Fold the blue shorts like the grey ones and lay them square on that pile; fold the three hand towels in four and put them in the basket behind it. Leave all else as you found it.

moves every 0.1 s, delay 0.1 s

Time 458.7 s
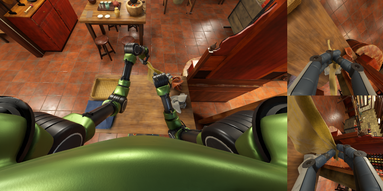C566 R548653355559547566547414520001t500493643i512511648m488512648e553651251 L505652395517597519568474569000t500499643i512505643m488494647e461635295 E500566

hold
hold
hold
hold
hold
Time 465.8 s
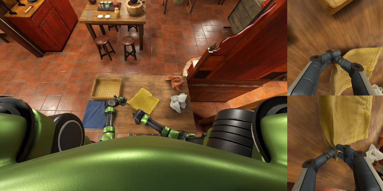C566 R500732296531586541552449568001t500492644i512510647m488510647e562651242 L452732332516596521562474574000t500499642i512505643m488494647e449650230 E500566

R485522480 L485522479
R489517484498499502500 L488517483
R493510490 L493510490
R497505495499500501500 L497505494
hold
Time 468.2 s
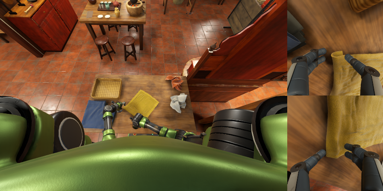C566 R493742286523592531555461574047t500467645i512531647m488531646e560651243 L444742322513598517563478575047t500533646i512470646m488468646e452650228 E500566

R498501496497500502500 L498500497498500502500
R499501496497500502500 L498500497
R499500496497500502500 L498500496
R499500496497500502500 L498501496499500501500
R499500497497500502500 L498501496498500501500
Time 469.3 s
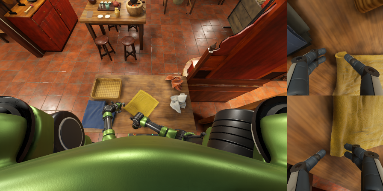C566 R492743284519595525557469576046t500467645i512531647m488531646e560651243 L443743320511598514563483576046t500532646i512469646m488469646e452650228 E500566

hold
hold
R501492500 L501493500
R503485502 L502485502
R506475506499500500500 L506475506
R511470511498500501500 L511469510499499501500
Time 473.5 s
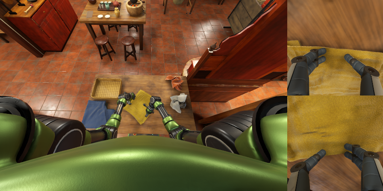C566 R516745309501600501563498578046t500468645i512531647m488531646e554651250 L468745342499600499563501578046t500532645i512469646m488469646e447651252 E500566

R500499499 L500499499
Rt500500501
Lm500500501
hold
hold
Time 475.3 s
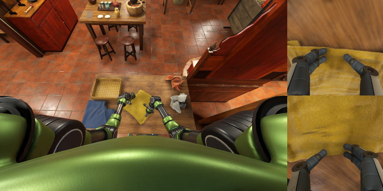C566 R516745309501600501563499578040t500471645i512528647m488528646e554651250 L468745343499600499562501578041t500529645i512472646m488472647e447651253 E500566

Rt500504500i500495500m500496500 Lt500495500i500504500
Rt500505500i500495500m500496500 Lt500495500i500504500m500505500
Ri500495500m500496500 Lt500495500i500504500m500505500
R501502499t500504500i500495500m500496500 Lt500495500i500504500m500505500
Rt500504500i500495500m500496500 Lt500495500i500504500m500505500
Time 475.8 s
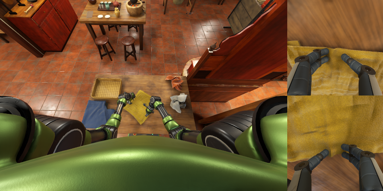C566 R516745310501600501563499578030t500476645i512523647m488523646e554651250 L468745343499600499562501578030t500524645i512477646m488477647e447651253 E500566

Rt500504500i500495500m500496500 Lt500495500i500504500m500505500
Rt500504500i500495500m500496500 Lt500495500i500504500m500505500
Rt500504500i500495500m500496500 Lt500495500i500504500m500505500
Rt500504501i500495500m500496501 Lt500495500i500504500m500505500
Rt500504501i500495500m500496501 Lt500495500i500504500m500505500
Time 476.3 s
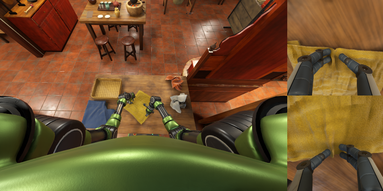C566 R516745310501600501563498578020t500480645i512517647m488518646e554651250 L468745343499600499562501578018t500517645i512482646m488482647e447651253 E500566

Rt500504500i500495500m500496500 Lt500495500i500504500m500505500
Rt500505500i500494500m500495500 Lt500495500i500504500m500505500
Rt500506500i500494500m500494500 Lt500495500i500504501m500505500
Ri500494500 Lt500495500i500504501m500505500
Rt500500499i500493500m500494500 Lt500495500i500504500m500506500
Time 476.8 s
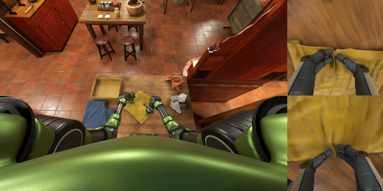C566 R516745310501600501563499578010t500485646i512512647m488512647e554651250 L468745343499600499562501578008t500512646i512486647m488487647e447651253 E500566

Rt500499499i500493499m500494499 Lt500500499i500506500
Ri500492498m500494499 Lt500500499i500507499m500502499
R500502498i500497499m500494500
Rm500494500 Li500507499
Ri500499499m500494500 L500502499t500488495i500510496m500511496
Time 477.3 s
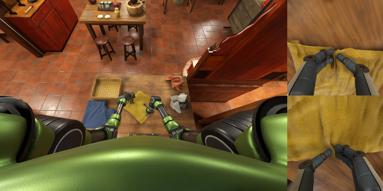C566 R516745310501600502563498578007t500483645i512509648m488506647e554651250 L468745343499600499562502578006t500512645i512490647m488489647e447651253 E500566

Rt500506498i500493497m500494497 L500501499t500476487i500520490m500521491
Rt500519492i500483492m500485492 Lt500468479i500527484m500528485
Rt500529484i500474487m500477486 Lt500470480i500526485m500526486
R500502499t500531481i500474485m500476484 L501502499
Rm500476485 Lt500471481
Rt500529483i500477487
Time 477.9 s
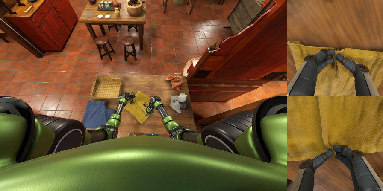C566 R516745309501600501563498578000t500487643i512503645m488502646e554651250 L468745342499600499562502578001t500509644i512491646m488492646e447651252 E500566

hold
R501502499t500528483
L500502499
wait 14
L501501499
hold
L500502499
hold
hold
hold
hold
R500496499 L501495500
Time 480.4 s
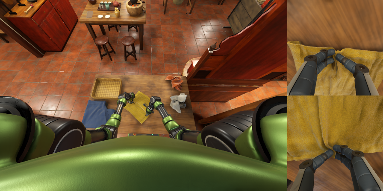C566 R516745309501600501563498578000t500487643i512503645m488502646e554651250 L468745343499600499562502578001t500509644i512492646m488492646e447651253 E500566

R500489499501500499500 L502488502501500499500
R500478500502500498500 L504477504502501498500
R500469500503500497500 L505468506503501497500
R501463500503500497500 L505463506503501497500
R501461501504501497500 L505461507504501497500
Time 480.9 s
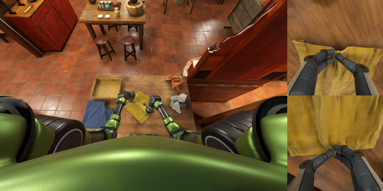C566 R516736309504600504563495578000t500488643i512503645m488501645e556651245 L470736344502600501563498578001t500509644i512492646m488492646e446651249 E500566

R502462504504501497500 L505461509504500497500
R504463507505500496500 L505462510504500497500
R506464511506499494500 L506463512504499497500
R507465514508497493500 L506464513504498496500
R509466516510497492500 L507466513505496496500
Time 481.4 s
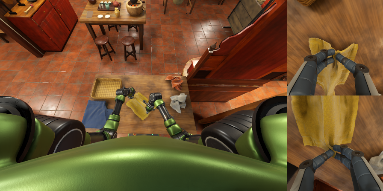C566 R518721313510599512562485577000t500488643i512503645m488502645e558651242 L472721349506600507562491578001t500510644i512492646m488492646e446651247 E500566

R510467518510496492500t500527484 L507467514505496496500
R511468520510496492500 L507468515505496496500
R511470522510496492500 L507469516505496496500
R512473524511496492500 L507472518506496496500
R512477527511496492500 L507476520506495495500
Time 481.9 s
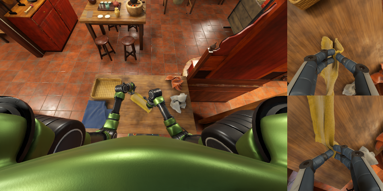C566 R522709321518595525555469577000t500488643i512503645m488502645e558651242 L475709355510599514558483580001t500510644i512492646m488492646e446651248 E500566

R512481529511495492500 L507481523507495495500
R512486532511495492500 L507486525507495495500
R513489534511495493500i500477486 L507490526507495496500
R512492534511495493500 L507492526507495496500
R511495529510496494500 L506494522506496496500m500524487
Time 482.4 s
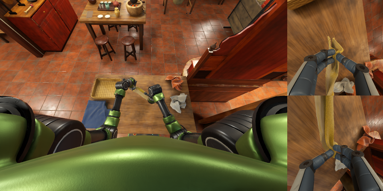C566 R527702336526587542545450574000t500489642i512503645m488502645e556651247 L478702366515596524550471582000t500510644i512492646m488493646e447651253 E500566

R508496522508497495500 L505495517505496497500
R505497513505498497500 L503497510
hold
hold
R500500499 L500499499501500500500
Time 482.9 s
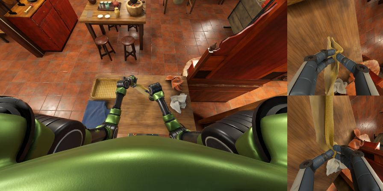C566 R529701342528582549540443572000t500489642i512503645m488502645e555651248 L479701371517594529546467582000t500510644i512492646m488493646e448651255 E500566

R500500499
hold
hold
hold
hold
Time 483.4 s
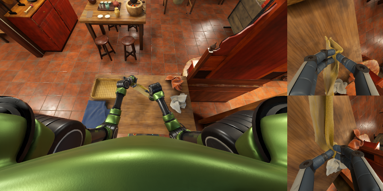C566 R529701342528582549540443572000t500489642i512503645m488502645e555651248 L479701371517594529547466582000t500510644i512492646m488493646e448651255 E500566

hold
hold
hold
hold
hold
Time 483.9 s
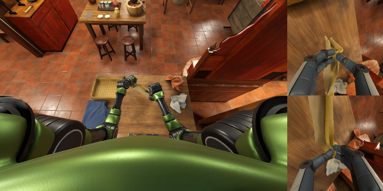C566 R529701342528582549540443572000t500489642i512503645m488502645e555651248 L479701371517594529547466582000t500510644i512492646m488493646e448651255 E500566

hold
hold
hold
hold
hold
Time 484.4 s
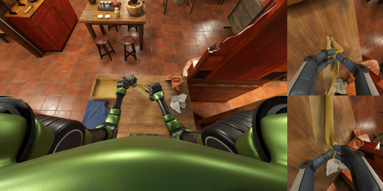C566 R529701342528582549540443572000t500489642i512503645m488502645e555651248 L479701371517594529547466582000t500510644i512492646m488493646e448651255 E500566

hold
hold
hold
hold
hold
hold
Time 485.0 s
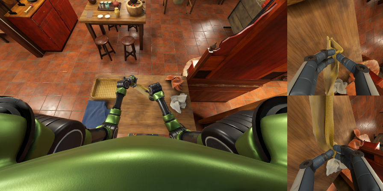C566 R529701342528582549540443572000t500489642i512503645m488502645e555651248 L479701371517594529547466582000t500510644i512492646m488493646e448651255 E500566

hold
hold
R498503495 L498503495
R496506491 L495507491501500499500
R492512485501500500500 L491512485502500499500
R489515480 L488516480
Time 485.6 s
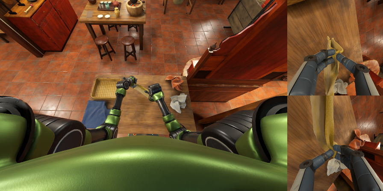C566 R529703341528582549540443572000t500489642i512503645m488502645e555651247 L478702370517594530547466582000t500510644i512492646m488493646e447651254 E500566

R488518477 L487518477502500499500
R487519476 L486520475503500499500
R487519476 L486520476504500498500
R487519476 L486520476504500498500
R487520475 L486520476504500497500
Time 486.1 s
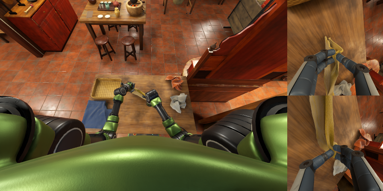C566 R523711331529582550540442571000t500489642i512503645m488502645e558651242 L473711360519592534546461580000t500510644i512492646m488493646e446651242 E500566

R487520475 L486520475504500497500
R487520475 L486519475504499497500
R487519476 L487519475504499498500i500524487
R487519476 L487519475504499498500
R486519476 L487519475505500498500
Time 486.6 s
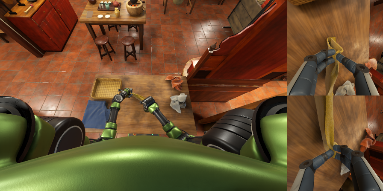C566 R518718323529582550540442571000t500489642i512503645m488502645e561651239 L468718351522590538544456578000t500510644i512493646m488493645e446651235 E500566

R486520475 L486520475505500498500
R487520475 L486519476505500498500
R487519475 L486520476504500498500
R487519476 L487519475503500498500
R486519476 L487519475503500498500
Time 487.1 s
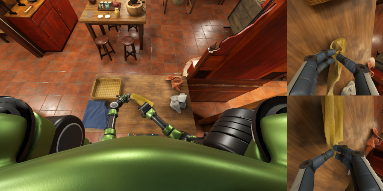C566 R512727312529582550540442571000t500489642i512503645m488502645e563651239 L461727341525586544543449575000t500510644i512493646m488493645e448649226 E500566

R487519475 L486518475503500498500
R487519475 L486519475503500498500
R487518475 L486519475503500498500
R486519476 L486519475503500499500
R487518476 L487519476503500499500
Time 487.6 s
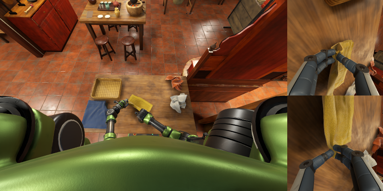C566 R507735303529582550540442571000t500489642i512503645m488502645e564651240 L456735332527584547541445573000t500510644i512493645m488493645e451649224 E500566

R488516480 L489516479
R492512483 L491513484502500499500
R495507490 L495507490
hold
R499501498 L499501498
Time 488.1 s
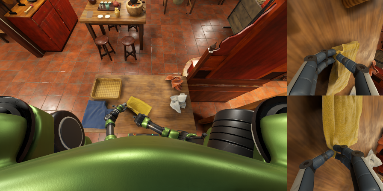C566 R503740296529582550540442571000t500489642i512503645m488502645e563651242 L452740325528582550541443571000t500510644i512493645m488493645e454648224 E500566

hold
L500500499
hold
R500500498t500522488i500482489m500482489 L500499498t500474484i500519490m500519490
R499499497t500504497i500501497m500502497 L499499497t500493495i500501498m500500498
R498499495t500482503i500524501m500525501 L498499495t500517501i500479501m500479501
R497498494t500474503i500530501m500527501 L497498494t500526501i500472501m500472501
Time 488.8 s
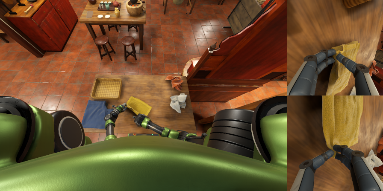C566 R503740296529582550540442571000t500489642i512504645m488502645e563651242 L452740324528582550541443571001t500511644i512492645m488493645e455648224 E500566

R497498494499500501500t500470504i500533502m500534501 L497498494499500500500t500530502i500470501m500469501
R497498494t500484501i500518500m500520500 L497498494t500518500i500483500m500483500
R497499494t500495500i500508500m500510500 L497498494t500506500i500494500m500493500
R497499494i500501500 L497498494
R497499494499500500500 L497498494m500501500
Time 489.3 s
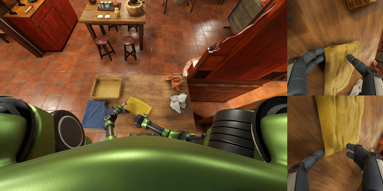C566 R501740294528582549541443572057t500462645i512536646m488536646e564651242 L451740322528583549541444572059t500539645i512463646m488463646e456648223 E500566

R497498494 L497498494499500501500t500499500
R497498494499500501500 L497499494
R497498494 L497499494
R497499494 L497498494
R497499494499500500500 L497498494
